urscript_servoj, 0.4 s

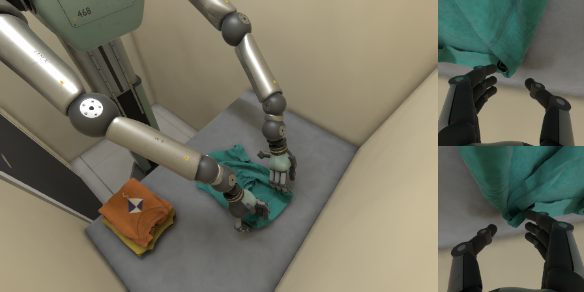R joints 59 1 -89 30 -29 -20 17, 752 -37 50, 53 11 -84, 1 99 13, 50, tips 0 -35 145, 23 33 147, 0 33 146, -23 33 147. L joints 56 16 -79 42 -30 -22 6, 761 156 57, 53 -10 -84, 1 99 -11, 50, tips 0 34 145, 23 -33 147, 0 -33 146, -23 -33 147. Torso joints 906. Base. Camera 804 -257 785, -39 41 -82, 74 67 -2
servoj([1.0304, 0.0115, -1.5510, 0.5255, -0.5005, -0.3563, 0.2967]) # right
rq_move(154) # right
set_thumb([0.000, -0.035, 0.145]) # right
set_index([0.023, 0.033, 0.147]) # right
set_middle([0.000, 0.033, 0.146]) # right
set_ring([-0.023, 0.033, 0.147]) # right
servoj([0.9846, 0.2856, -1.3777, 0.7315, -0.5247, -0.3756, 0.0972]) # left
rq_move(154) # left
set_thumb([0.000, 0.034, 0.145]) # left
set_index([0.023, -0.033, 0.147]) # left
set_middle([0.000, -0.033, 0.146]) # left
set_ring([-0.023, -0.033, 0.147]) # left
set_torso([0.906])
set_base([0.000, 0.000, 0.0000])

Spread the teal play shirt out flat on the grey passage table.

servoj([1.0313, 0.0192, -1.5504, 0.5416, -0.5031, -0.3638, 0.3011]) # right
rq_move(152) # right
set_index([0.023, 0.033, 0.146]) # right
set_ring([-0.023, 0.032, 0.147]) # right
servoj([0.9838, 0.2908, -1.3767, 0.7438, -0.5267, -0.3817, 0.1007]) # left
rq_move(152) # left
set_thumb([0.000, 0.035, 0.145]) # left
set_middle([0.000, -0.034, 0.146]) # left
